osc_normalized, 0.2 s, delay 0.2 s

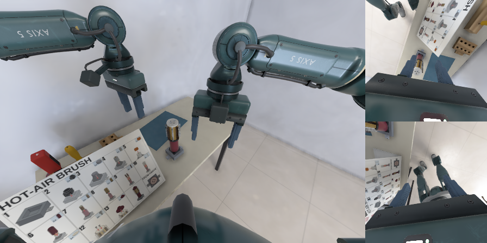R 332 -79 387, -14 4 -99, -28 -96 0, 85. L 430 153 409, 1 0 -100, 53 85 0, 49. Base. Head 0 40. Camera 115 0 630, 76 0 -64, 0 -100 0

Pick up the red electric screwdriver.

[0.172, -0.068, -0.130, -0.035, 0.124, 0.507, -0.54, -0.021, 0.260, -0.095, -0.006, -0.003, 0.210, -0.12, 0.000, 0.000, 0.000, 0.000, 0.000]
